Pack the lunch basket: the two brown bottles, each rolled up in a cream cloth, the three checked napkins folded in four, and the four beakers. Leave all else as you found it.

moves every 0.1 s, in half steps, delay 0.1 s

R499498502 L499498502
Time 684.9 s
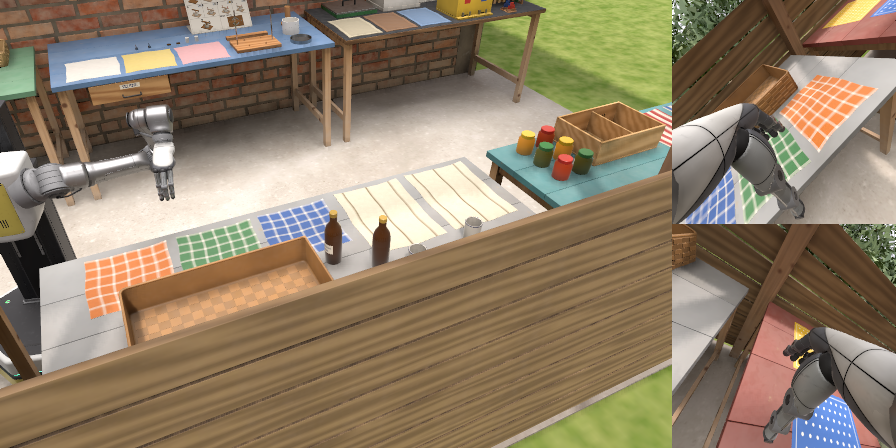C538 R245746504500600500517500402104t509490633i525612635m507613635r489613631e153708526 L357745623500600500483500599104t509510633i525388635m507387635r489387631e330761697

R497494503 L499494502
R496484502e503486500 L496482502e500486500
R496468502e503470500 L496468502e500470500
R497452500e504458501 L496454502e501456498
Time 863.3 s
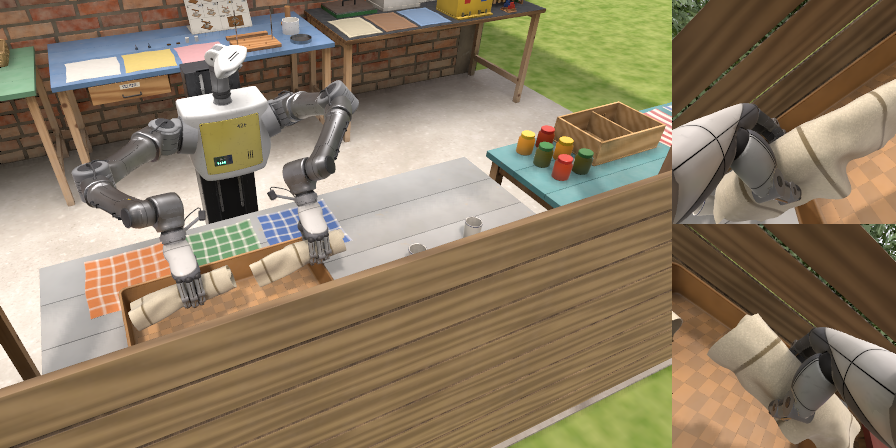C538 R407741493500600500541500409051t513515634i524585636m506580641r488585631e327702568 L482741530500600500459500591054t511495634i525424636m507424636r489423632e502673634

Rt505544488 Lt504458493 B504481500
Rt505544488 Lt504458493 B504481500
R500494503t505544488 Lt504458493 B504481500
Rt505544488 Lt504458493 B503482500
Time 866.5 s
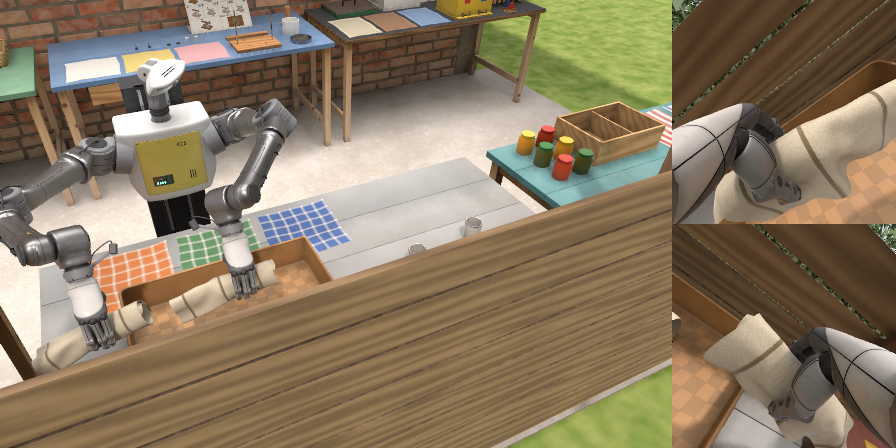C538 R361741461500600500541500409051t513515634i525583635m510580642r488585632e280702536 L436741498500600500459500591054t511495634i525424636m507424636r489423632e455673602

Rt505545487 Lt504458493 B503488500
Rt505545487 Lt504458493 B502489500
Rt505545487 Lt504458493 B502489500
Rt505545487 Lt504458493 B502490500
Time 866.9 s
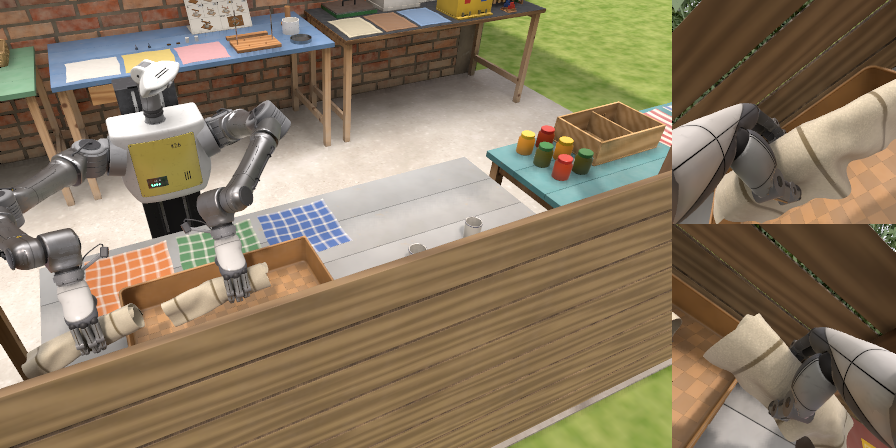C538 R357741458500600500541500409051t513515634i525583635m510580642r488585632e276702533 L432741495500600500459500591054t511495634i525424636m507424636r489423632e451673599

Rt505545487 Lt504458493 B502490500
Rt505545487 Lt504458493 B502491500
Rt505545487 Lt504458493 B502491500
Rt505545487 Lt504458493 B502492500
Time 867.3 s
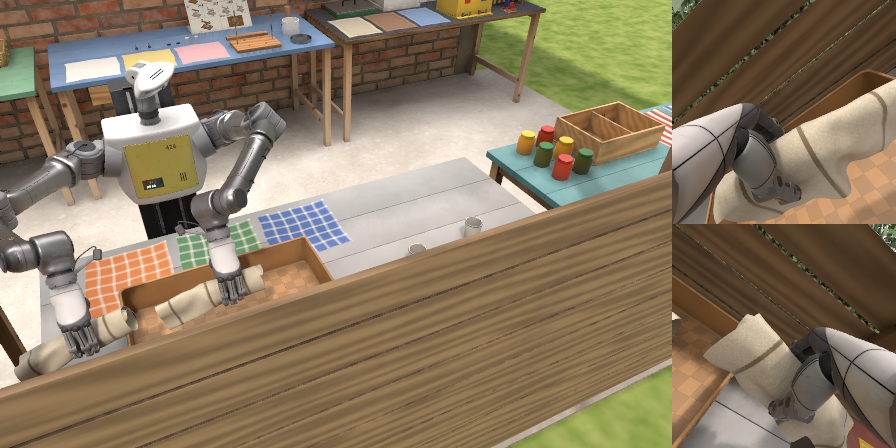C538 R353741456500600500541500409051t513515634i525583635m510580642r488585632e273702530 L428741493500600500459500591054t511495634i525424636m507424636r489423632e448673597

Rt505545487 Lt504458493 B501492500
Rt505545487 Lt504458493 B501493500
Rt505545487 Lt504458493 B501494500
Rt505545487 Lt504458493 B501494500
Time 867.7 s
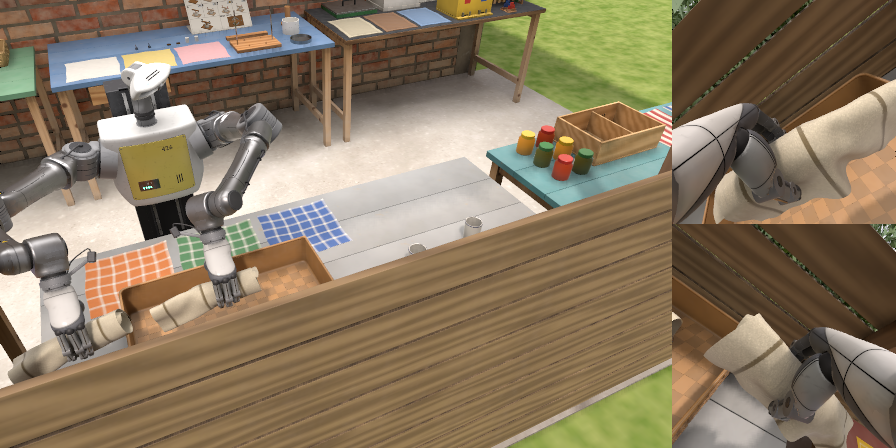C538 R351741454500600500541500409051t513515634i525583635m510580642r488585632e271702529 L426741491500600500459500591054t511495634i525424636m507424636r489423632e446672595

Rt505545487 Lt504458493 B501495500
Rt505545487 Lt504458493 B501495500
Rt505545487 Lt504458493 B501496500
Rt505545487 Lt504458493 B501496500
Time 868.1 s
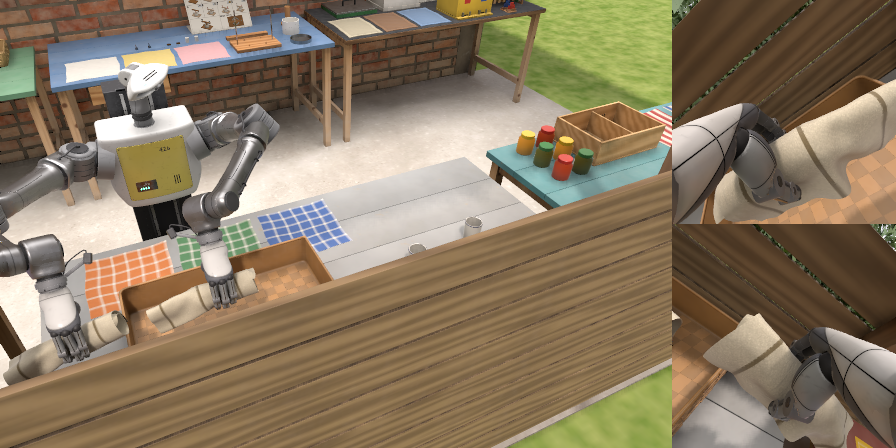C538 R349741453500600500541500409051t513515634i525583635m510580642r488585632e269702528 L424741490500600500459500591054t511495634i525424636m507424636r489423632e444673594

Rt505545487 Lt504458493
Rt505545487 Lt504458493 B500498500
Rt505545487 Lt504458493
Rt505545487 Lt504458493 B500498500
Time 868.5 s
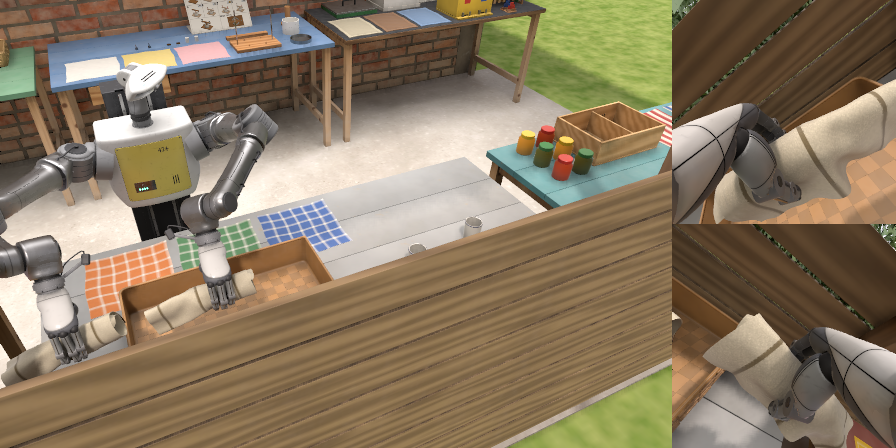C538 R349741452500600500541500409051t513515634i525583635m510580642r488585632e268702527 L424741489500600500459500591054t511495634i525424636m507424636r489423632e443672594

Rt505545487 Lt504458493
Rt505545487 Lt504458493
Rt505545487 Lt504458493
Rt505545487 Lt504458493
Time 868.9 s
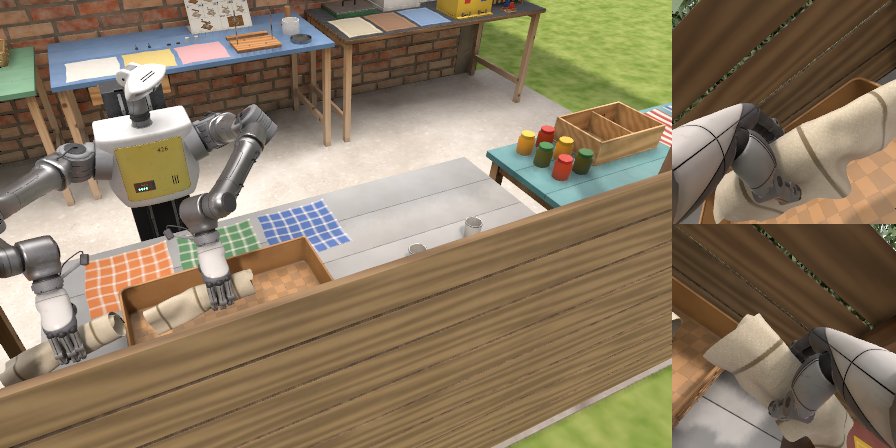C538 R348741452500600500541500409051t513515634i525583635m510580642r488585632e268702527 L423741489500600500459500591054t511495634i525424636m507424636r489423632e443673594

Rt505545487 Lt504458493
Rt505545487 Lt504458493
Rt505545487 Lt504458493
Rt505545487 Lt504458493
Rt505545487 Lt504458493
Rt505545487 Lt504458493
Rt505545487 Lt504458493
Rt505545487 Lt504458493
Rt505545487 Lt504458493
Rt505545487 L500498503t504458493
Rt505545487 L498508499t504458493
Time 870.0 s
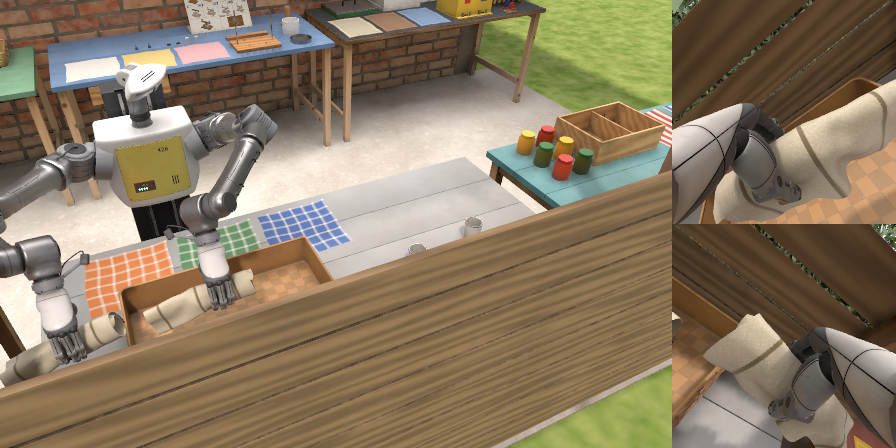C538 R348741452500600500541500409051t513515634i525583635m510580642r488585632e268702527 L423741489500600500459500591054t511495634i525424636m507424636r489423632e443673593

Rt505545487 L497520495t504458493
Rt505545487 L494532492t504458493
Rt505545487 L494538492t504458493
Rt505545487 L495542493t504458493
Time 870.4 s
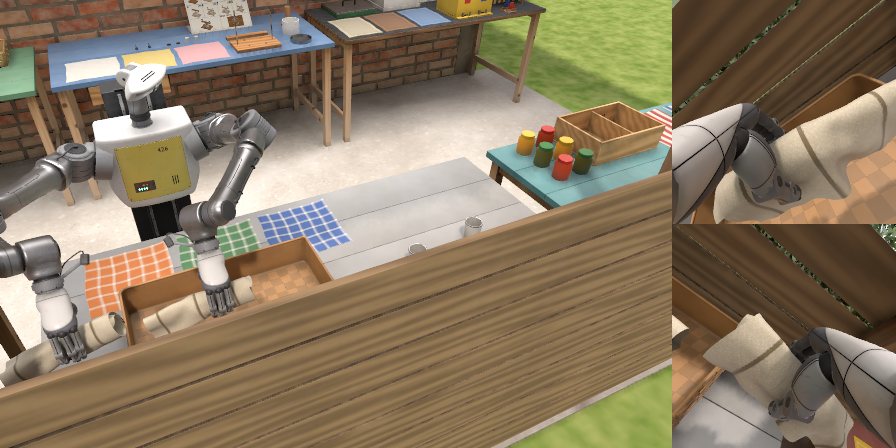C538 R348741452500600500541500409051t513515634i525583635m510580642r488585632e268702527 L422748487500600501459500591054t511495634i525424636m507424636r489423632e442677590

Rt505545487 L494540495t504458493r500507498
Rt505545487 L494542498t504458493
Rt505545487 L493542499t504458493
Rt505545487 L494542500499500502500t504458493r500506498
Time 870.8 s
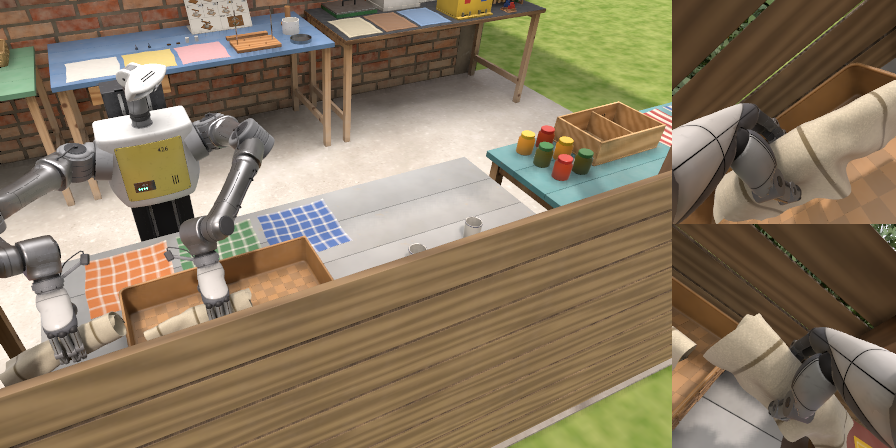C538 R348741452500600500541500409051t513515634i525583635m510580642r488585632e268702527 L421758485500600501459500591054t511495634i525424636m507424636r489423632e440682587

Rt505545487 L493542502t504458493
Rt505545487 L495542503502500501500t504458493
Rt505545487 L492542506503500503500t504458493
Rt505545487 L492542512506500502500t504458493
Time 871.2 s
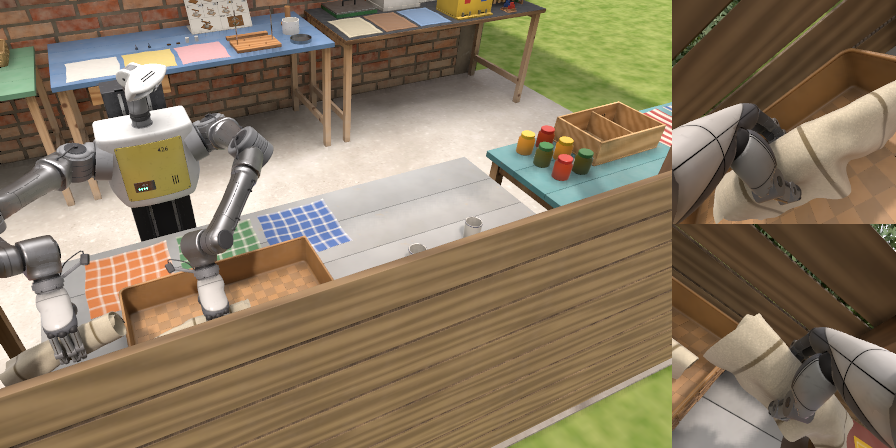C538 R348741452500600500541500409051t513515634i525583635m510580642r488585632e268702527 L419768485499600502459498591054t511495634i525424636m507424636r489423632e440687585

Rt505545487 L492536519506500502500t504458493
Rt505545487 L488530527507500504500t504458493
Rt505545487 L484524534507500504500t504458493
Rt505545487 L485520540509500505500t504458493
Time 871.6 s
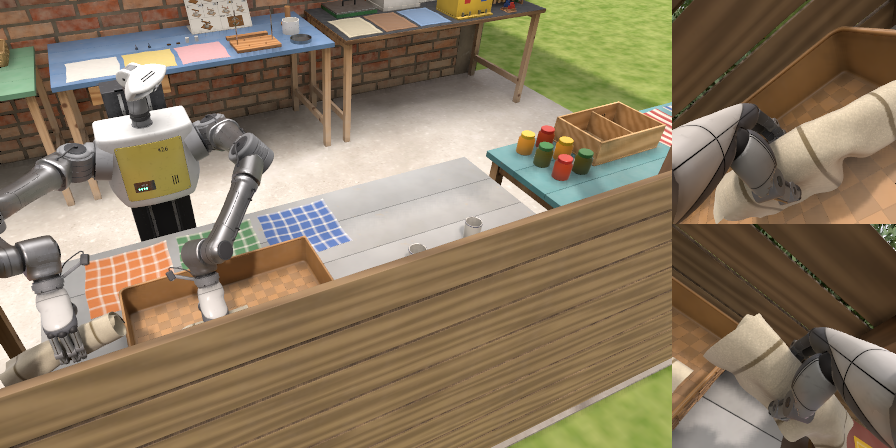C538 R348741452500600500541500409051t513515634i525583635m510580642r488585632e268702527 L417776489497600506459493591054t511494634i525424636m507424636r489423632e440690584

Rt505545487 L486514538507500504500t504458493e503504500
Rt505545487 L489508532506500502500t504458493e498500499
Rt505545487 L490502521504500501500t504458493
Rt505545487 L495498512t504458493r500506499
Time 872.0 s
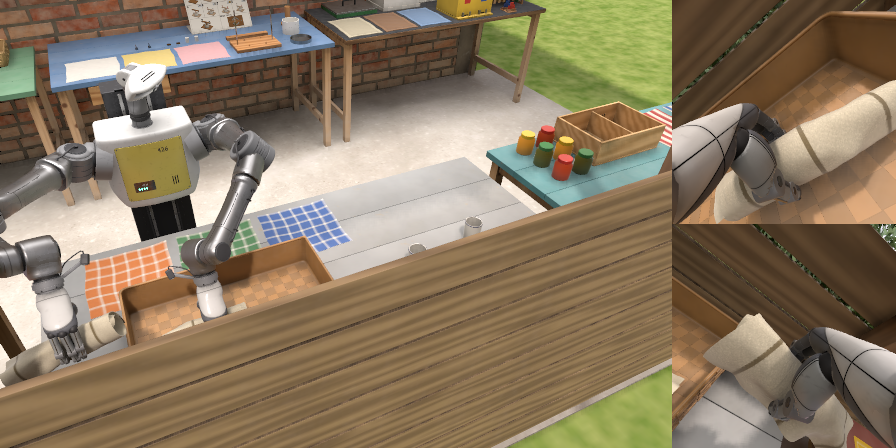C538 R348741452500600500541500409051t513515634i525583635m510580642r488585632e268702527 L414780495495599510459489591054t511494634i525424636m507424636r489423632e441689585

Rt505545487 Lt504458493
Rt505545487 Lt504457493i497525492m499516495
Rt505545487 Lt504458493
Rt505545487 Lt504457493
Rt505545487 Lt504457492
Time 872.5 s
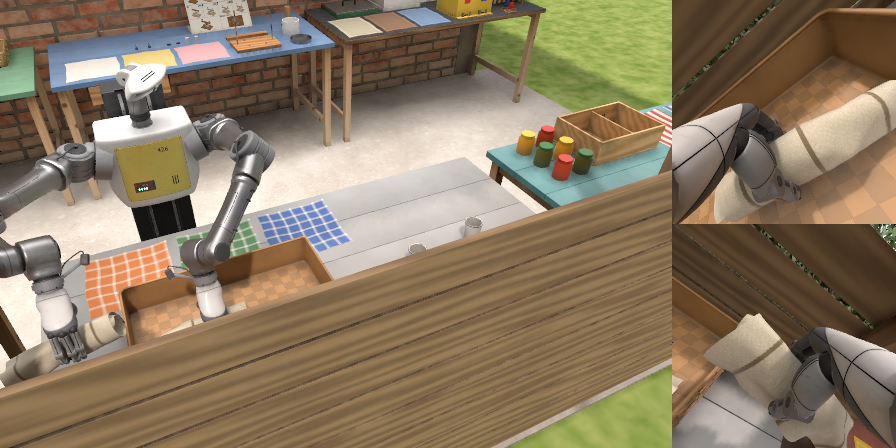C538 R348741452500600500541500409051t513515634i525583635m510580642r488585632e268702527 L414780495495599511459488591054t511494634i524424636m506424637r488423632e441689585

Rt505545487 Lt504457492
Rt505545487 L500498506t504457492
Rt505545487 L500500506t504457492i498526492
Rt505545487 L500502506t504457492
Rt505545487 L499500504t504457492m500517494
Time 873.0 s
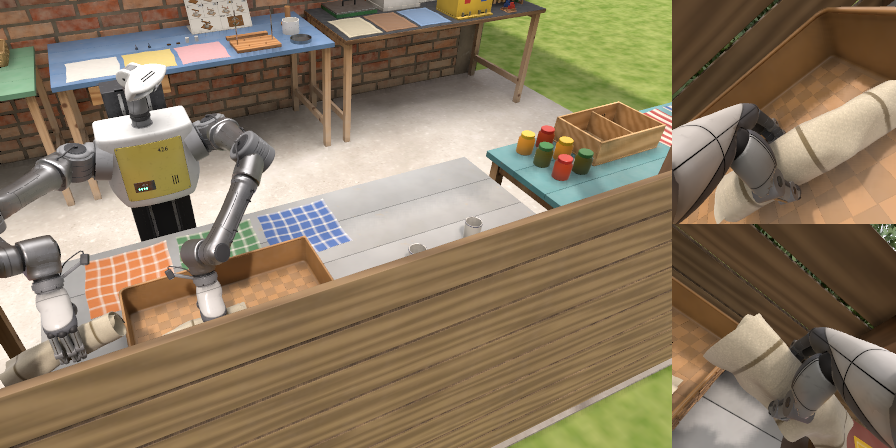C538 R348741452500600500541500409051t513515634i525583635m510580642r488585632e268702527 L414781496495599511459488591054t511494634i524423636m506424637r488423632e441689585

Rt505545487 L500502506t504457492
Rt505545487 L500502506t504457492
Rt505545487 L500502506t504457492i498526492r500507498
Rt505545487 L499500504t504457492
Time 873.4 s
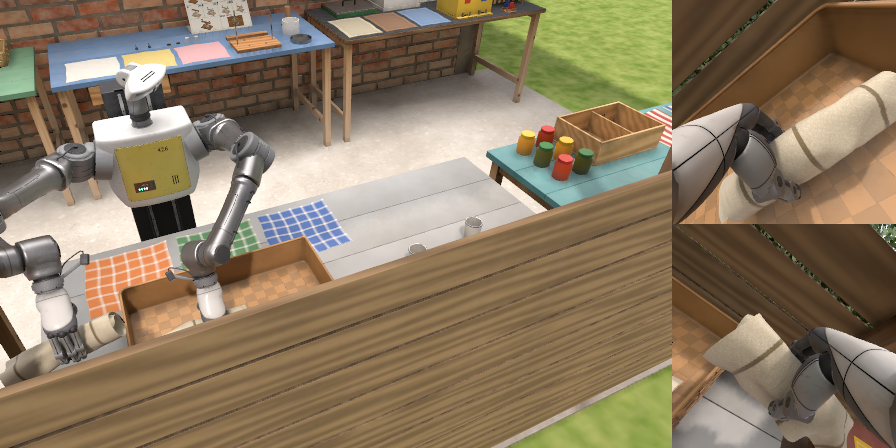C538 R348741452500600500541500409051t513515634i525583635m510580642r488585632e268702527 L414782496495599511459488591053t511493634i524424636m507424637r488423632e441690585

Rt505545487 L499500504t504457492
Rt505545487 L500500506t504457492
Rt505545487 L500502506t504457492
Rt505545487 L500502506t504457492r500506498
